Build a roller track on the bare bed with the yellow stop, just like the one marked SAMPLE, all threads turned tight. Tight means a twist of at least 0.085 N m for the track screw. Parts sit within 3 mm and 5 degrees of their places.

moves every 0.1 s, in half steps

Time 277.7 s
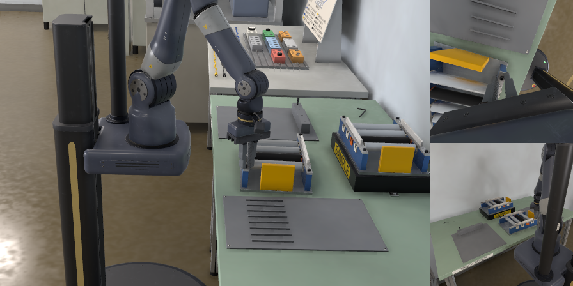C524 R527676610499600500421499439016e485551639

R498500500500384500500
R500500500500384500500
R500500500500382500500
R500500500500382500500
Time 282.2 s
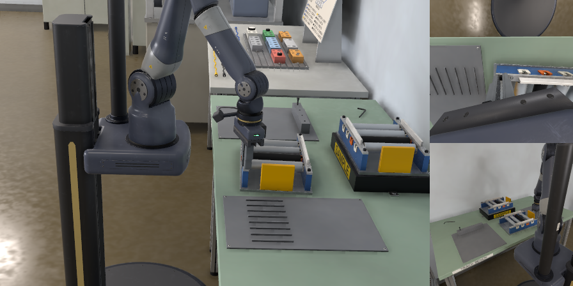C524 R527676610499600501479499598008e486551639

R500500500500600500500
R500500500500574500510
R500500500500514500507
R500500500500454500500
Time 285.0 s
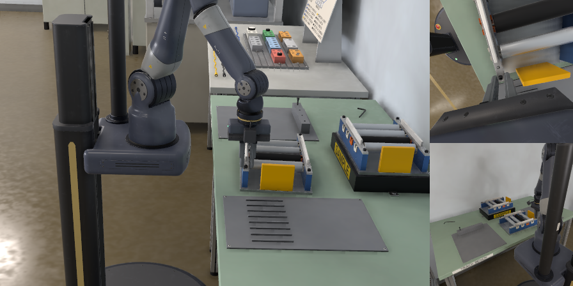C524 R527676610499600501599501514015e485551639

R498500500500400500500
R498500500500420500485
R500500500500454500500
R500498500500484500500
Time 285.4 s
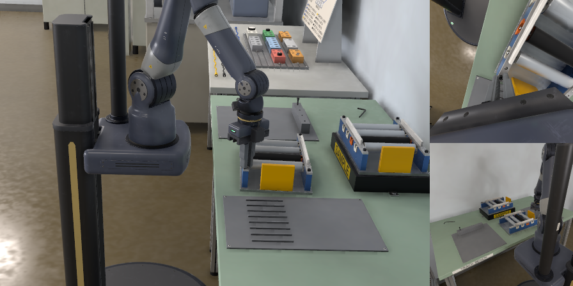C524 R527676610499600501575501566009e485551639

hold
hold
hold
R500498500500532498500
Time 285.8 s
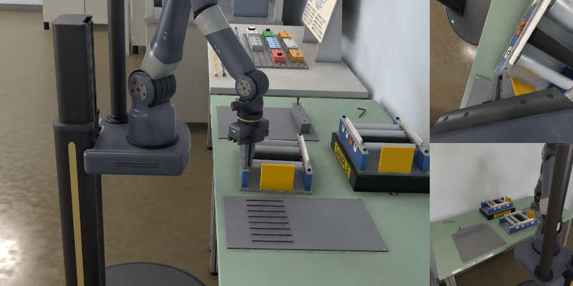C524 R527676610499600501576501565009e485551639

R500500500500566498500
R500500500500592500500
R500500500500608500500
R500502500500614500500
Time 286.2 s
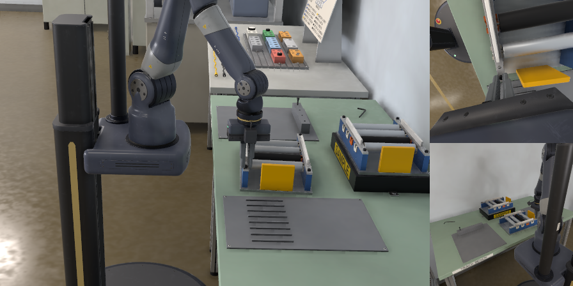C524 R527676610499600500600501500009e485551639

R502502500500614500500
R502502502500616500500
R502504502500614500500
R502504500500616500500
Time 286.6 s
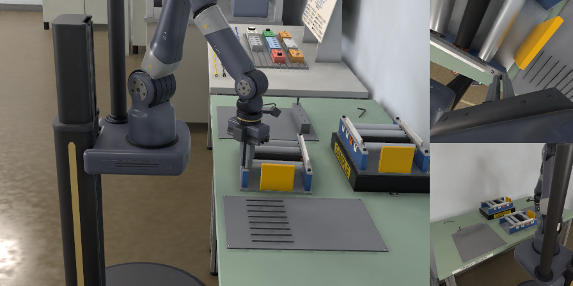C524 R527676610499600500565501424009e485551639

R502504500500616498500
R502504500500614498500
R502504500500616498500
R502504500500614500500
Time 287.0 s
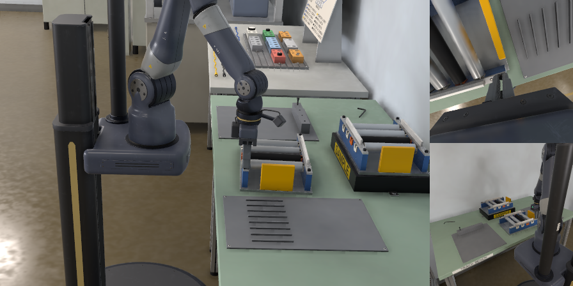C524 R527676610499600500484500401009e485550639

R502504500500614500500
R502504500500614498500
R500504500500616498500
R500504500502616500500
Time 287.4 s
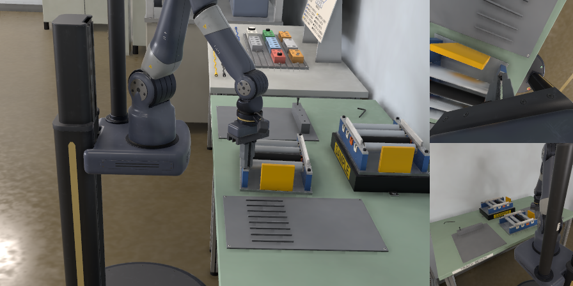C524 R527676609499600500415499447008e485551639

R500504502502616500500
R500504502500616500500
R500504502500616500500
R502504502500618500500
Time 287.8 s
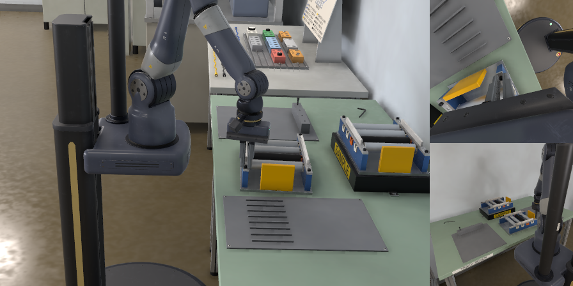C524 R527676609499600500405499530009e485551639

R502502502500616500500
R502502500500616498500
R502502500500612498500
R502502500500600500500
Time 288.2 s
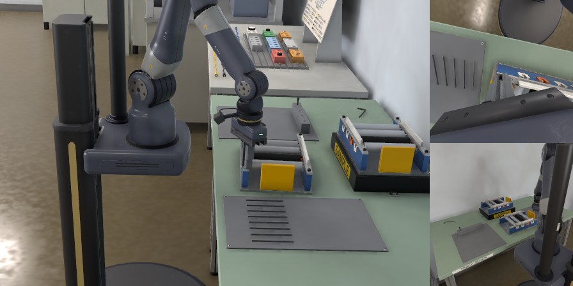C524 R527676610499600500458499591009e485551639

R500502500500578500500
R500502498500546500500
R498502498500518500500
hold
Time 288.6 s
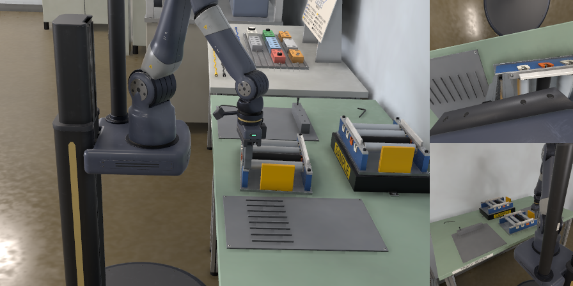C524 R527676610499600500487499599009e485551639

hold
R500500500
R500498500500498500511
hold
hold
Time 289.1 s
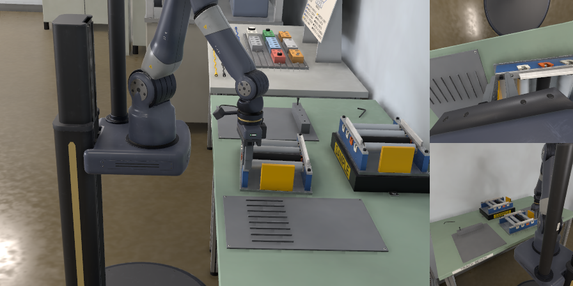C524 R527676610499600500486499599020e485551639

hold
hold
hold
R498486500
R498472502500498500500
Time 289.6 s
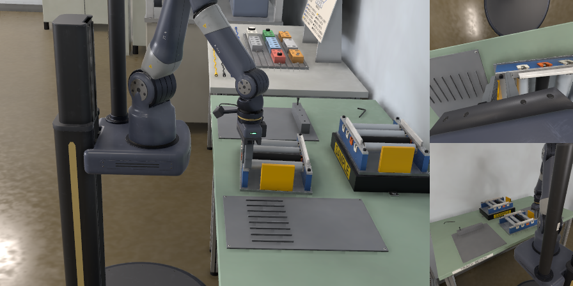C524 R527674610499600500486499599020e484550639

R504454511500492500500
R509448525500482500503
R517458548500464500500
R525476569500448500500
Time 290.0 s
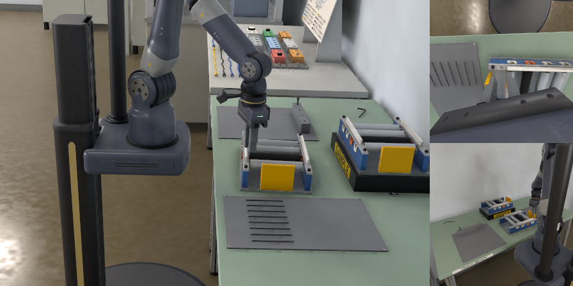C524 R530665617499600500466500594023e478547646

R532490588500434500500
R534498600500426500500
R537500605502420500500
R537500605502420500500
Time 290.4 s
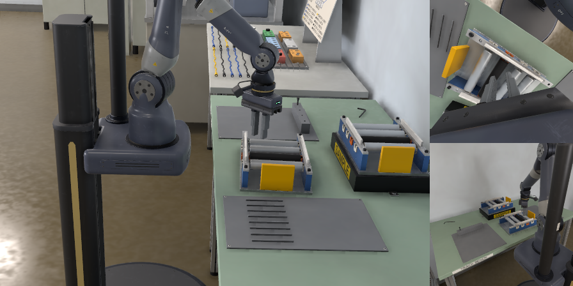C524 R538664638499600499422500562023e479547652

R537500605502420500500
R537500605502420500500
R537500605502422500500
R537502605502422500500
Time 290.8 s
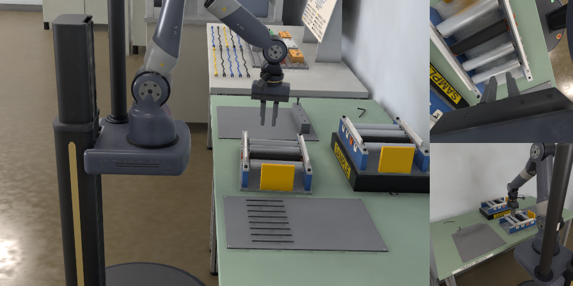C524 R546664661499600499400499508023e483548658

R537502605502420500500
R539500605502420500500
R539500605502420500500
R537500603502420500500
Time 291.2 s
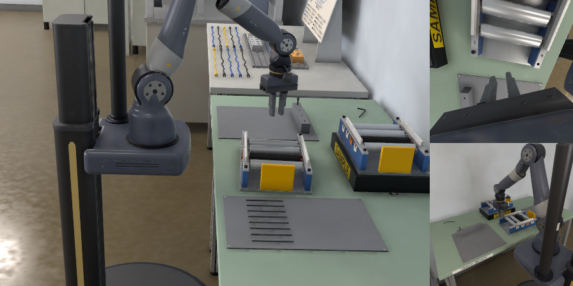C524 R554664683499600499413499450023e491551666

R537500603502420500500
R537500603502422500500
R537500603500422500500
R537500603500420500500
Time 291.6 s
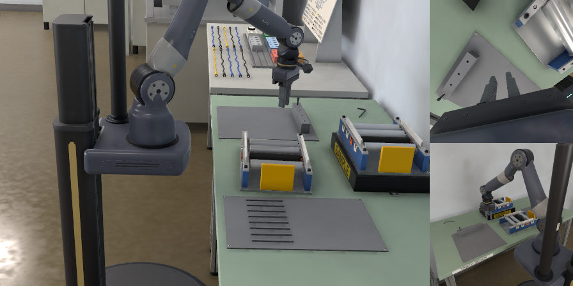C524 R563664706499600498457498410023e499556676

R537500605502420500500
R536500601502422500500
R536500601502420500500
R537500603502420500500
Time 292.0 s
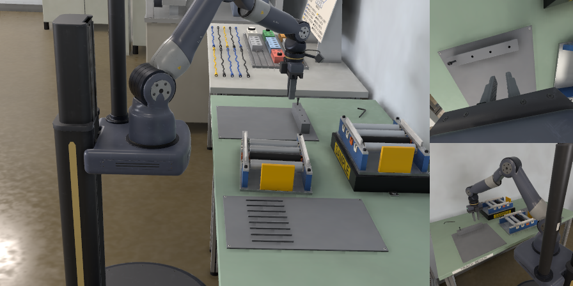C524 R571664728499600499515499401023e507565688

R535498603502422500500
R534498600500422500500
R533498594500426500500
R529502582502436500500
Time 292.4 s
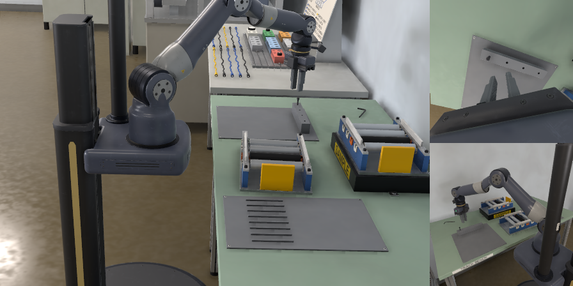C524 R579664750499600499566500424023e515578700

R521514563502450498500
R514526544502464498500
R509530525502480500500
R503526508
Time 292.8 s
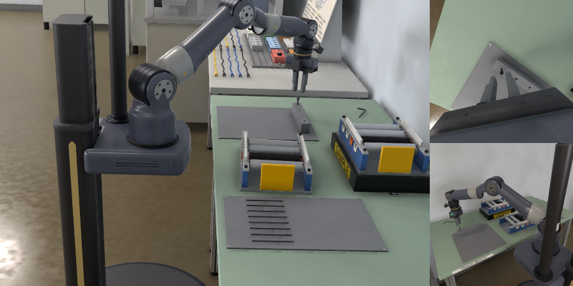C524 R582670758499600499581500441023e519589707

R500514500
hold
hold
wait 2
R497498496
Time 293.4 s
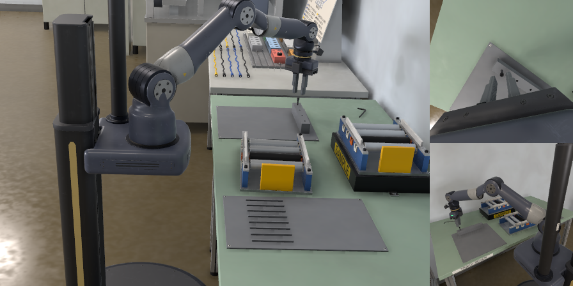C524 R582671758499600499581500441023e519590707

hold
R497496496
hold
hold
hold
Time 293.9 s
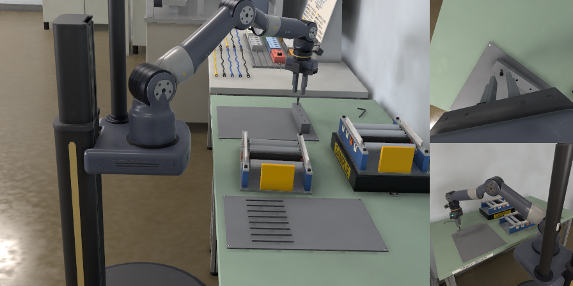C524 R582671758499600499581500441023e519589707

R497512496500498500500
R497524496
R498528498
R498522498
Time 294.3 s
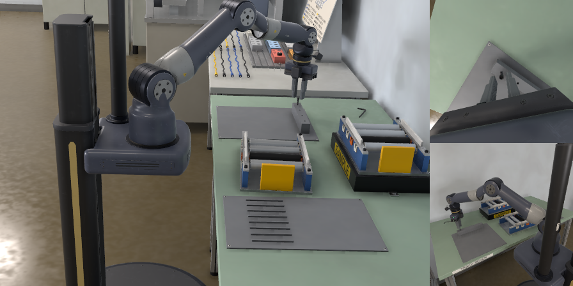C524 R582676758499600499581500442023e520591708

R498512498
hold
hold
R498498498500500500478
hold
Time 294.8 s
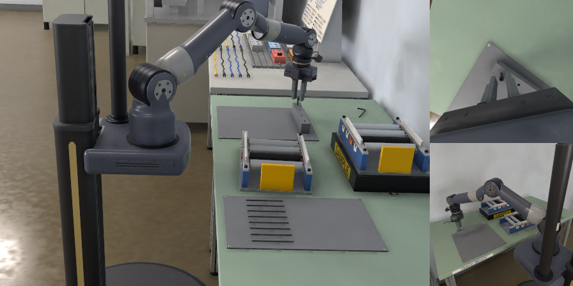C524 R582677758499600499581500442016e520591708

hold
hold
hold
hold
R500484498
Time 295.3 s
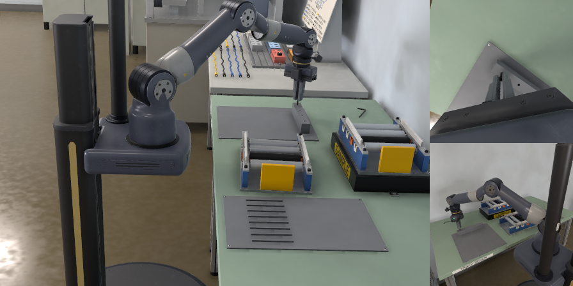C524 R582677758499600499581500442009e520591708

R500468498
R497440496
R497418494500498498500
R489408486500490500500
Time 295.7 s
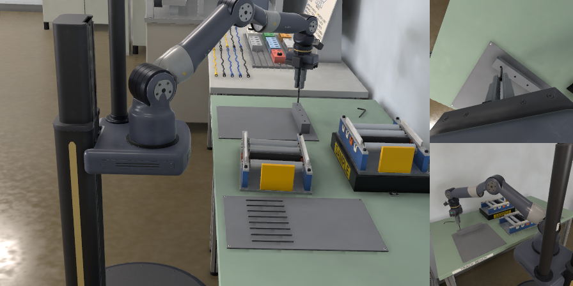C524 R582663757500600499582500443009e518587706

R481416471500480500500
R468434447500464500500
R456456427500448500500
R446478414500438500500
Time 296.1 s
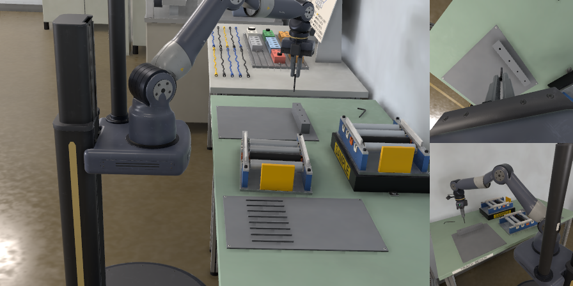C524 R574651745500600500596500471009e510573698

R441492407500434500500
R440496403498432500500
R442496403498432500500
R442498405498432500500
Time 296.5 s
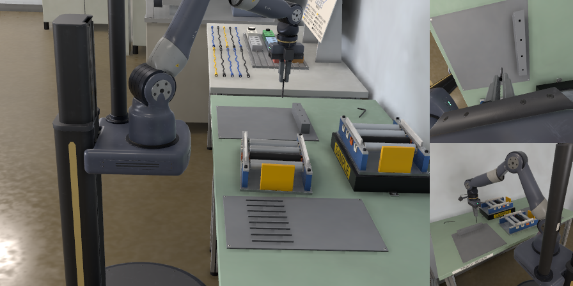C524 R561651725500600500598500521009e499559685

R440498403500430502500
R440498403500430502500
R442498405498432500500
R442498405498432498500
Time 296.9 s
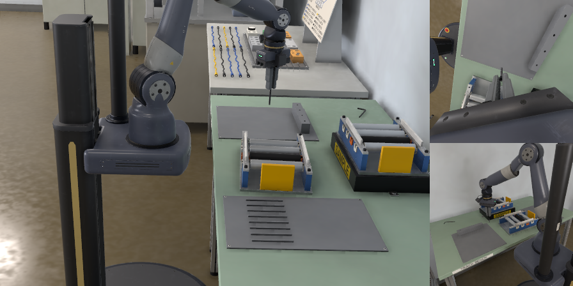C524 R549651705499600500574501567009e486550673

R442498405500432500500
R442498403500430500500
R442498405498430500500
R448500412498436500500
